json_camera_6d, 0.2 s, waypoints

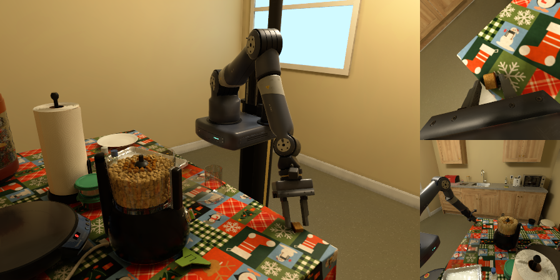R 251 238 854, 7 98 -19, -99 5 -14, 42. Camera 535, 0 -94 -34
{"arm": {"position": [0.251, 0.238, 0.854], "rotation": [0.124, -0.199, -0.972, -0.989, 0.049, -0.136], "gripper": 0.042}}

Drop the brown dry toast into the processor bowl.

{"arm": {"position": [0.251, 0.238, 0.854], "rotation": [0.124, -0.200, -0.972, -0.989, 0.049, -0.136], "gripper": 0.023}}
